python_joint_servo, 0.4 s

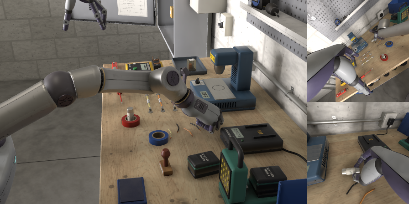R joints -17 65 49 -46 37 88, 799 -68 14, 22 45 -86, 79 -60 -11, 0, tips 16 35 135, 24 68 137, 5 34 93, -11 29 82. L joints -37 1 94 -36 66 34, 429 175 311, 0 0 -100, -99 11 0, 106, tips 17 12 136, 28 -115 137, 6 -116 138, -18 -116 134. Camera 462 -1052 615, 14 88 -44, 98 -17 -3
right.servo_j([-0.290, 1.134, 0.858, -0.796, 0.653, 1.535])
right.gripper.move(0.000)
right.move_thumb(0.016, 0.035, 0.135)
right.move_index(0.024, 0.068, 0.137)
right.move_middle(0.005, 0.034, 0.093)
right.move_ring(-0.011, 0.029, 0.082)
left.servo_j([-0.653, 0.023, 1.635, -0.623, 1.145, 0.591])
left.gripper.move(0.106)
left.move_thumb(0.017, 0.012, 0.136)
left.move_index(0.028, -0.115, 0.137)
left.move_middle(0.006, -0.116, 0.138)
left.move_ring(-0.018, -0.116, 0.134)

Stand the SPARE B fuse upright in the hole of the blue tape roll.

right.servo_j([-0.310, 1.103, 0.917, -0.917, 0.663, 1.559])
right.move_thumb(0.019, 0.050, 0.132)
right.move_index(0.023, 0.055, 0.133)
right.move_middle(0.005, 0.032, 0.085)
right.move_ring(-0.011, 0.027, 0.074)
